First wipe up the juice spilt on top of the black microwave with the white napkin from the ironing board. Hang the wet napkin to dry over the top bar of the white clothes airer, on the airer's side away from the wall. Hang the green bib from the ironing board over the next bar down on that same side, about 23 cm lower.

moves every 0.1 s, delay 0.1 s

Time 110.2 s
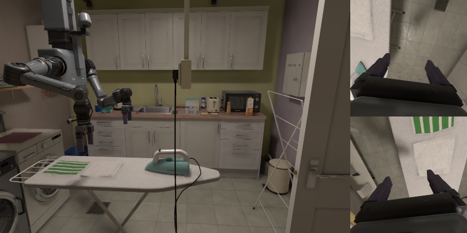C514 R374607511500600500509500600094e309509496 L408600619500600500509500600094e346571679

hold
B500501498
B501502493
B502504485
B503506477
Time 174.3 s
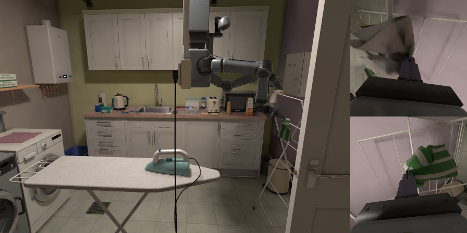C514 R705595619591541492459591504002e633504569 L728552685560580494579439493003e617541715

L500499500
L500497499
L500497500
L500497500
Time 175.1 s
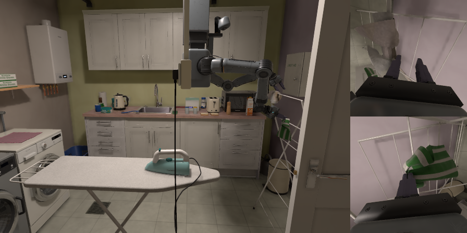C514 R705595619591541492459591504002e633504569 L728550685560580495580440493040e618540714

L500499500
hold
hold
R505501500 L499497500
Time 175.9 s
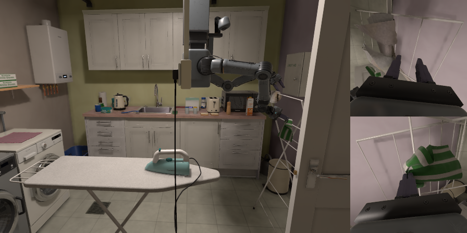C514 R714597618591541491459591504002e632509569 L726545686561579494579439493040e617541714

R535506497e499518506 L489481501500500498500
R536507497500500501500 L486481501500500496500
R535508499 L482484501500500494500
R534508498501500501500 L476488502499500492500
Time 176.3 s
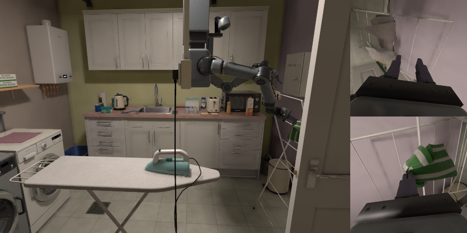C514 R730600616590542491458591504002e632516574 L720537686566575494575434493040e614545713

R532509498501500502500 L471491502499500490500
R526511498500500503500 L467495503499500489500
R521513500500500504500 L464496504499500487500
R516515500500500505500 L463496503499500486500
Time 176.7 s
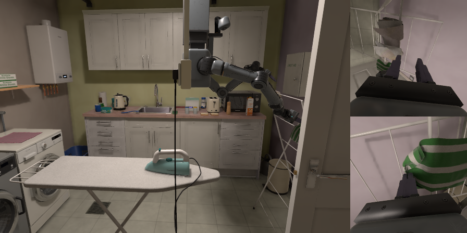C514 R742605615588546492454589505002e633523583 L705534688578562493562422494040e603559717

R513516500501500506500 L463496503499500487500
R512515499501499506500 L466497502499500488500
R511514499500500505500 L472498501499501489500
R508510500500500504500 L480498501500501492500
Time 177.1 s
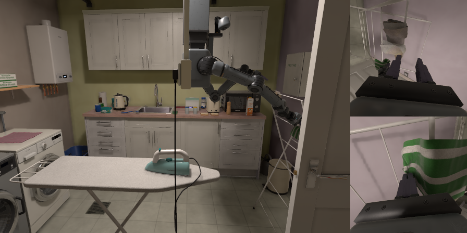C514 R747612614584554492447584505002e631531595 L690532689588546492546411496040e592567736

R504506501 L488499501500500496500
R503502498500500501500 L495499500
hold
L500501500
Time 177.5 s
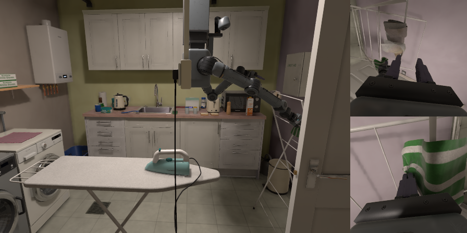C514 R749613615583556493445583506002e630534600 L687532689590543492543410496040e590566742

hold
hold
R500499500500500500536
R500497500
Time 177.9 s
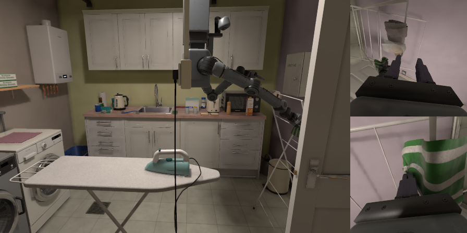C514 R749613615583556493445583506002e630533600 L687532689590543492543410496040e590566742

R500496499499500500500
R500495499
R500494501
R501493500
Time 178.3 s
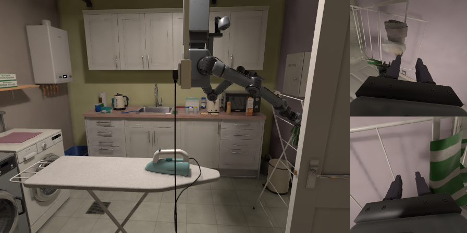C514 R748611615583556492445583505038e631531597 L687532689590543492543410496040e590566742

R501495499
R500498500
hold
hold
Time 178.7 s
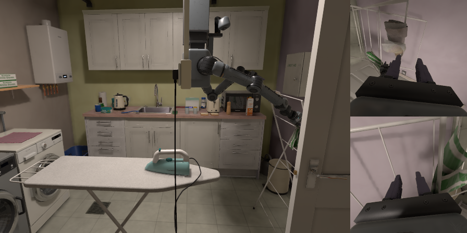C514 R749610615583556492445583505038e631529596 L687532689590543492543410496040e590566742

hold
R497497501
R494493501500500498500
R490487500499500497500e506481477
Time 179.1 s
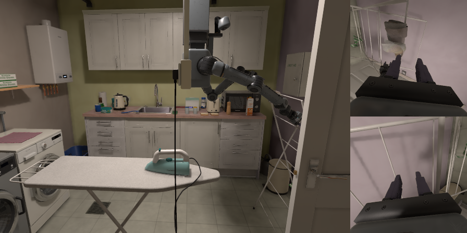C514 R748608615583555492446584505038e632527592 L687532689590543492543410496040e590566742

R485484501499500496500e506477474
R481481501500500495500
R476482501500500495500
R469485502500500495500
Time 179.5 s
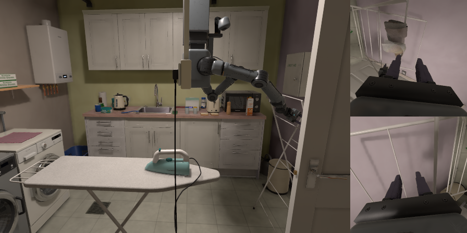C514 R739600615587549492452587504038e633517579 L687532689590543492543410496040e590567741

R463488504500500496500
R457491504500500496500e496484476
R454493504500500496500e496486480
R452494504500500497500e496490484
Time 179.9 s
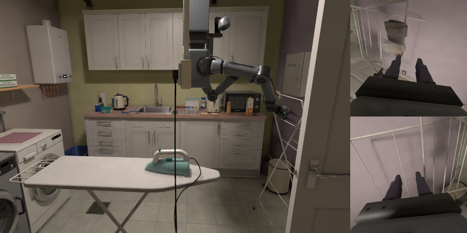C514 R720595617590543492457590504038e632511568 L687532689590543492543410496040e590567741

R453494504499500497500e497490488
R455494504499500497500e498491492
R459495504500500497500e499492495
R470497503500500498500e501493500
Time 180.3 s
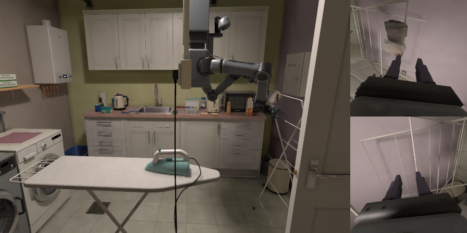C514 R700593619592539491461592503038e630507564 L687532689590543492543410496040e590566742

R482498501
R492499501500500499500
hold
hold
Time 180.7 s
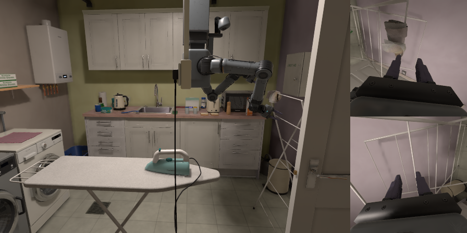C514 R695592620592538491463593503038e631505565 L687532689590543492543410496040e590567741

hold
R500500500
hold
B498502501
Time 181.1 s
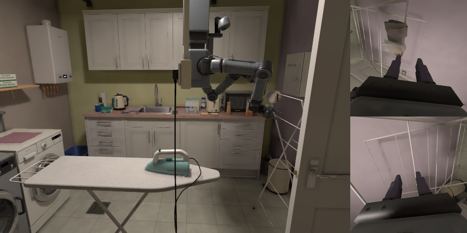C514 R695592620592538491463593503038e631505564 L687532689590543492543410496040e590567741

B493507504
B485514509
B476522513
B469528517
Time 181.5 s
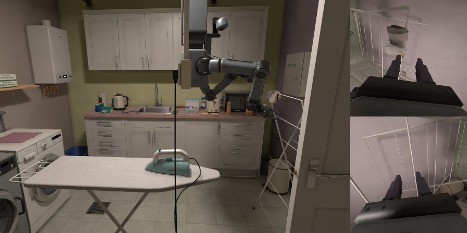C514 R690592629592537494463593502038e626505572 L680532698590543494543410497040e581567748

B463533520
B458537523
B454540524
B452542526
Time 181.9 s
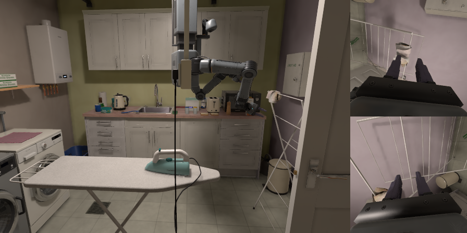C514 R672592654593538500462593500038e613505593 L657532722590543500543410500040e555567765

B451543527
B452543526
B454541525
B457538523
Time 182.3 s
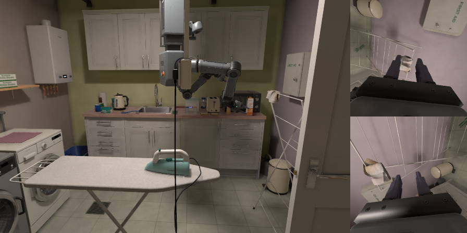C514 R648592682592538507462593497038e595505616 L628532749590543507543410503040e523567783

B461534521
L501499499500500499500 B467529518
B474523514
B482517510
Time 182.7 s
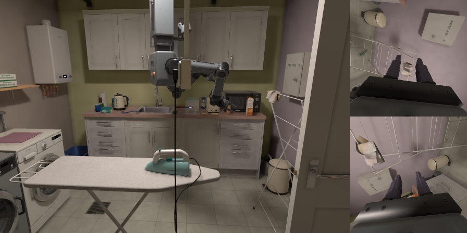C514 R630592700592538513463593495038e581505631 L606532766590542512542409505040e500566796

B490509506
L501500500 B496504503
B496507504
B491515509
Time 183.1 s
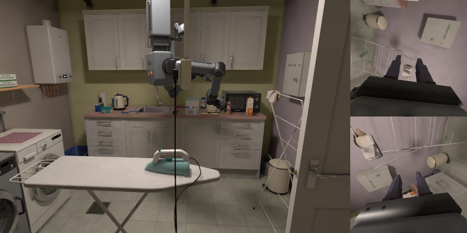C514 R627592704592537514463593494038e577505636 L602532770590542514542409506040e494566799

B483525516
B477533521
B472540525
B469546528
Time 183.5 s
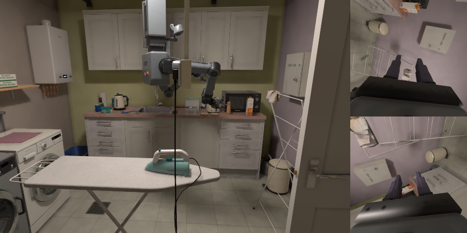C514 R613592725591538520463593492038e568505652 L584532788589542519541409509040e475566810

B466550531
B463553533
B462554534
B463553533
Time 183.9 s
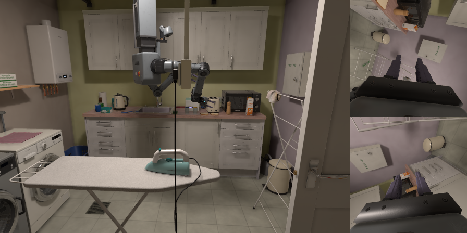C514 R587592756588538529464593488038e550505680 L552532817586542528540409513040e442566827

B465551532
B467547530
B471542527
B476535522
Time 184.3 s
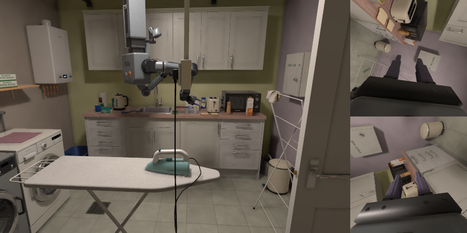C514 R560592783585538537465593485038e531505703 L519532840583542536539409517040e409566840

B481528517
B487520512
B493511507
B497505504
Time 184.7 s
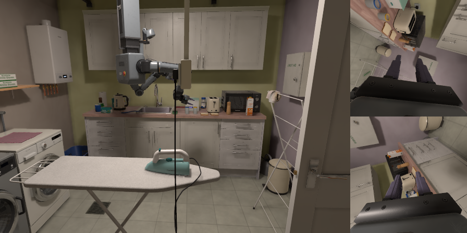C514 R548592794584538540466593484038e522505713 L505532849582542539538409518040e395566844

B498508505
B496518511
B492529518
B489539524
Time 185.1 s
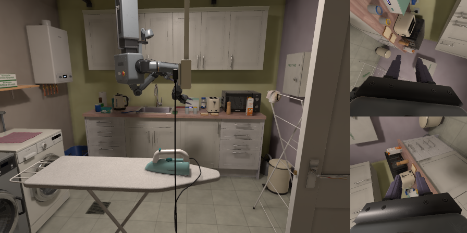C514 R541592803582537543467593483038e517505722 L496532857580542542537409519040e386566849

B486547529
B484554533
B483559536
B482562538
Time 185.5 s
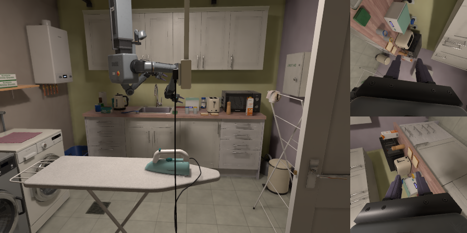C514 R515592832577538551469593479038e499505749 L465532881576542550535409523040e356566862

B482562538
B482562538
B482560537
B483556535
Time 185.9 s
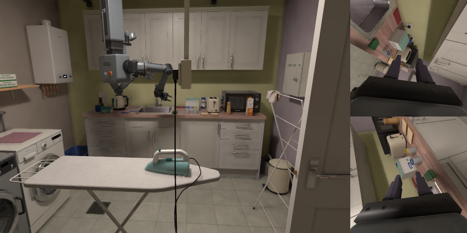C514 R481592864571538560471593476038e475505778 L425532906569542558532409527040e319566874

B485550531
B488543527
B491534522
B493525516
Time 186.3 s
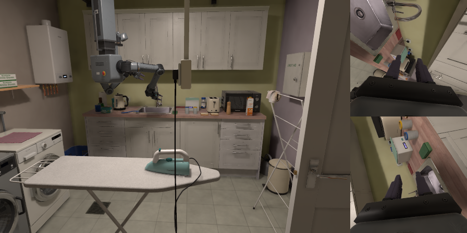C514 R454592883566538565473593473038e456505798 L395532921564542564530409530040e292566880

B496515509
B498506503
hold
hold
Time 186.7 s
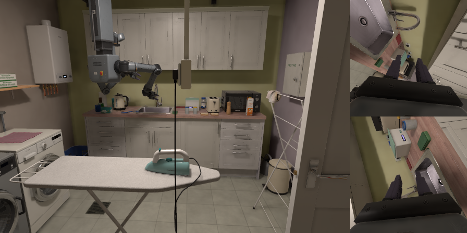C514 R449592886565538566474593473038e452505801 L389532923563542565529409530040e287566881

hold
hold
hold
R500500500500500500507 L500501500500500500519
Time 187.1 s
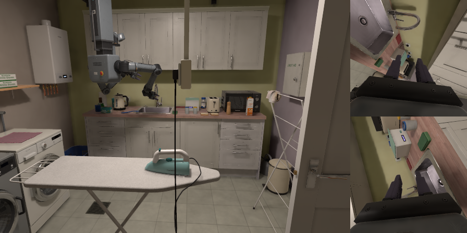C514 R449592886565538567474593473038e452505801 L389532923563542565529409530040e287566881

R498501499501498500500 L497506500498499501500
R495502498501497500500 L495512501496498502500
R494503497501496500500e496494505 L494516500494497502500
R493504497501496500500e499501503 L492517500493496503500
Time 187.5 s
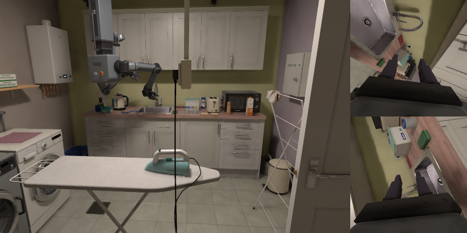C514 R447593886562537570475593473045e450503804 L387536923560547564530412536059e288569877

R491506497501495500500e503517491 L492518500494496503500
R492505496502494500500e508534479 L492520501493496503500
R492505492504492499500e504533483 L487527501490494505500
R489506489505489498500e500528489 L485536500487492506500
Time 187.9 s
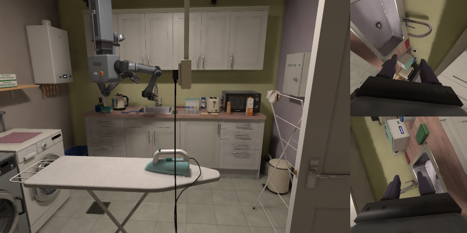C514 R443595884555535576477594473045e452514798 L383546924553558562533419549059e291573869

R484507490505487498500e499525490 L483540501486492506500
R481509489506487499500e499524489 L482541501485492506500
R482509489506487499500e499522487 L482540500485491507500
R482509489505487499500e500520485 L482540500486491507500
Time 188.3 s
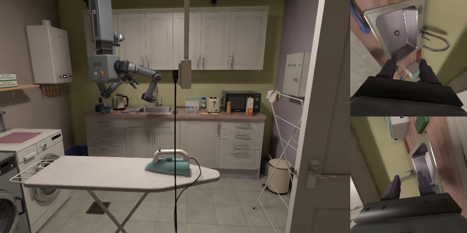C514 R435599879540528588484596477045e452524792 L375564924538576553532436569059e294577858

R482509489505487499500e500518484 L482539500486491506500
R481509488505486499500e500517483 L482539499485492506500
R482509488505486499500e500515482 L483539499485492507500
R482509488505487499500e499515483 L483539499485491507500
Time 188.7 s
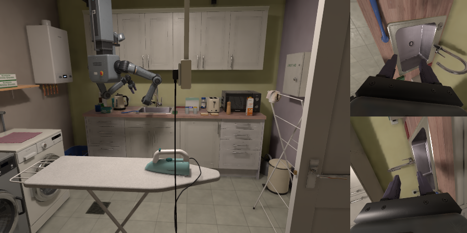C514 R427603874521520596490598482045e452531785 L367582924524589538528456585059e296578853

R481509489505487499500e499514484 L482539499486491507500
R480509488505487499500e499513485 L481539499486492507500
R482509488505487499500e498512485 L482538499485492506500
R482509488504487500500e497511486 L483537499485492506500
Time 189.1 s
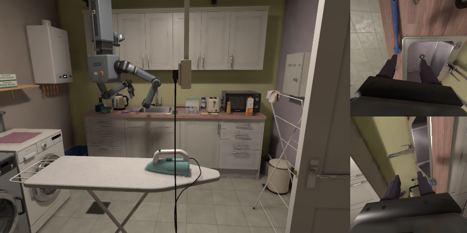C514 R419607869502512599495599488045e451537778 L359599924510598519519480596059e299578851

R481509487504487500500e497511487 L484537499487492506500
R481509487505486499500e496512488 L486536498488493506500
R482509487505486499500e496512489 L490534499492495504500
R482509487505487499500e495511490 L495532500496497502500
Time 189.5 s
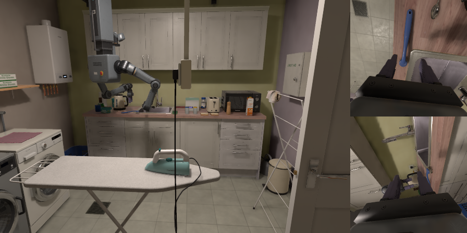C514 R410611863481506598498600494045e449542773 L353616923501600502510498599059e299577852

R483508488504489499500e495511491 L496531499498499501500
R486507490503490499500e495509491 L498527500
R490505493502492500500e496507493 L500520500500500500500
R494503495502495500500e497505495 L501513500
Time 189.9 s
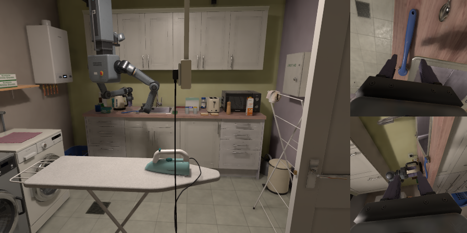C514 R404614859467501594500600499045e447546769 L352627923500600500509500600059e297578853

R497502498 L501507501
R499501499
L500499501
hold
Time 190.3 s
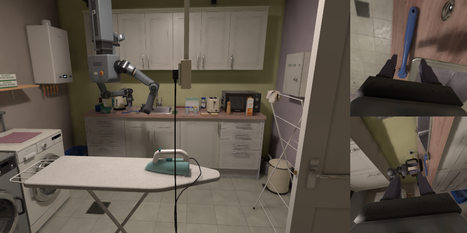C514 R403614858465500594500600500045e447547768 L352629923500600500509500600059e296578853

L500500499500500500494
L501504499
L502509499
L503516498
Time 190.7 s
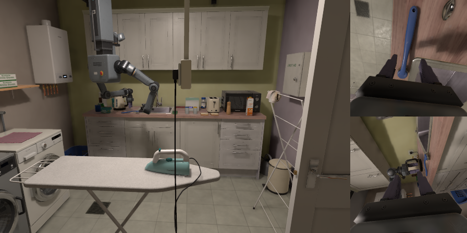C514 R403614858465500594500600500045e447547768 L353631923500600500509500600053e296578854

L504523496500500500494
L504525496
L503524497
L503521498
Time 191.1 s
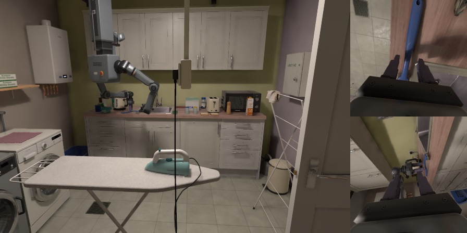C514 R403614858465500594500600500045e447547768 L354642921500600500509500600047e295578855

L501517499
L500511500
L500506500500500500497
L500503500
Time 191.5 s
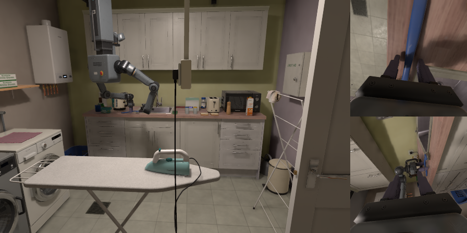C514 R403614858465500594500600500045e447547768 L355647921500600500509500600047e295577856

hold
hold
hold
hold
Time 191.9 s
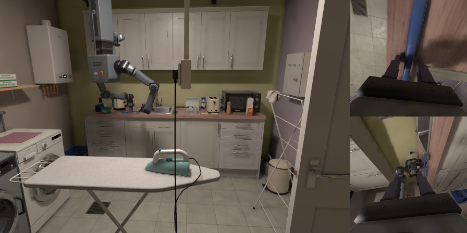C514 R403614858465500594500600500045e447547768 L355647921500600500509500600044e295577856

hold
L500500499500500500494
hold
L500500500500500500494
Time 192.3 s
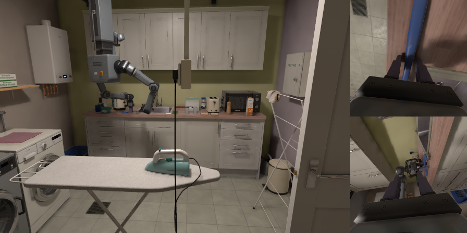C514 R403614858465500594500600500045e447547768 L355647921500600500509500600038e295577856

hold
L500500500500500500494
hold
L500500500500500500494
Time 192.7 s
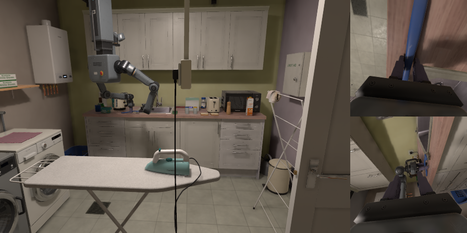C514 R403614858465500594500600500045e447547768 L355647921500600500509500600026e295577856

hold
L500500500500500500494
hold
L500500500500500500494
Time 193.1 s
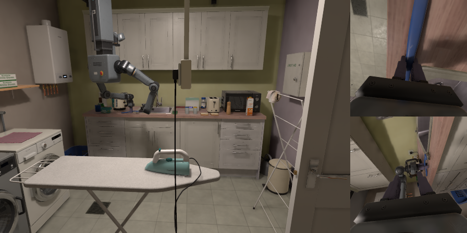C514 R403614858465500594500600500045e447547768 L355647921500600500509500600018e295577856

hold
L500500500500500500494
hold
hold
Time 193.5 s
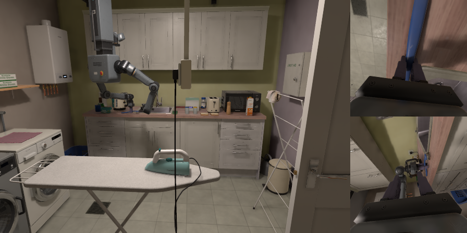C514 R403614858465500594500600500045e447547768 L355647921500600500509500600017e295577856

hold
hold
hold
hold
